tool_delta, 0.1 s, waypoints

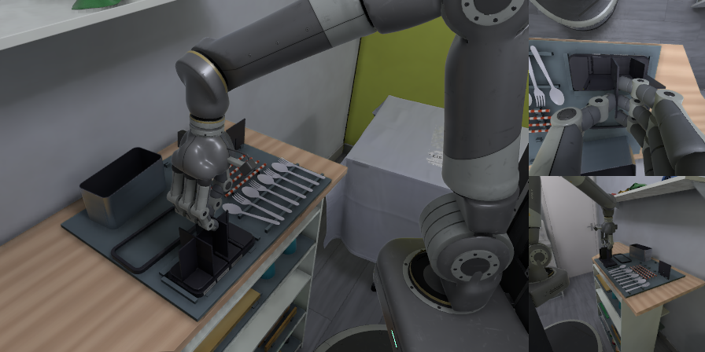R -104 543 597, -8 99 -10, -58 -13 -80, 0, tips 0 -12 175, 30 8 177, 0 8 178, -30 7 178. Base. Camera 681, 1 60 80, 100 -2 0

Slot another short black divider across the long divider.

R501497524500500501501t500520489i500489495m500486494r500489495 B500500500
